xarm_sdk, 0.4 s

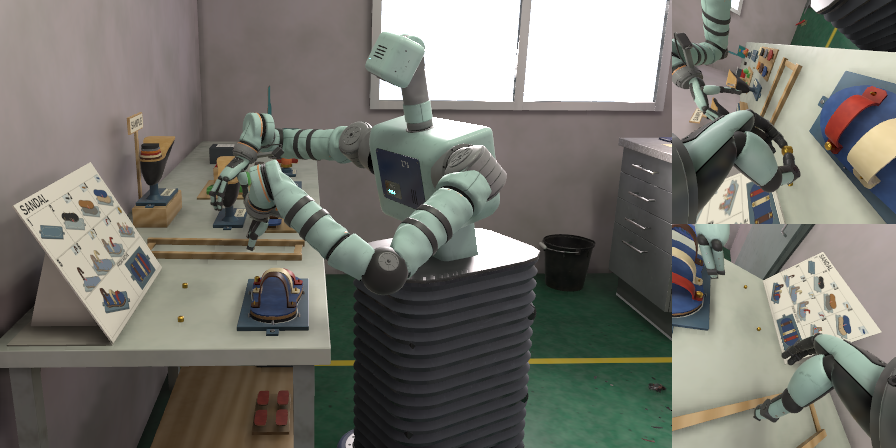R 469 -232 152, 0 1 -100, 95 30 0, 71, tips 13 -3 104, 18 81 105, 3 81 106. L 512 -6 104, 32 -15 -94, 44 90 1, 3, tips 15 -27 90, 15 -49 91, 5 -36 57. Base. Camera 1001 1307 548, -45 -85 -27, -88 47 1
right.set_servo_cartesian([469.3, -232.4, 152.2, 179.8, -0.3, 107.4])
right.set_gripper_position(747)
right.move_thumb(12.6, -2.5, 104.4)
right.move_index(17.8, 81.0, 105.3)
right.move_middle(3.3, 80.8, 105.6)
left.set_servo_cartesian([511.9, -5.9, 104.1, 179.6, 20.6, 154.0])
left.set_gripper_position(30)
left.move_thumb(14.7, -27.0, 90.3)
left.move_index(15.4, -48.7, 91.3)
left.move_middle(5.3, -36.3, 57.4)
base.move(0.0, 0.0, 0.0)

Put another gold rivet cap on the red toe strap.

right.set_servo_cartesian([469.3, -232.8, 152.1, 179.8, -0.2, 107.3])
right.set_gripper_position(744)
right.move_index(17.8, 81.1, 105.3)
right.move_middle(3.3, 81.0, 105.6)
left.set_servo_cartesian([426.7, 35.5, 94.3, 180.0, 20.0, 153.0])
left.set_gripper_position(2)
left.move_thumb(14.8, -29.0, 89.7)
left.move_index(15.7, -46.8, 90.4)
left.move_middle(5.3, -36.3, 57.3)
base.move(-0.1, 0.0, 0.0)
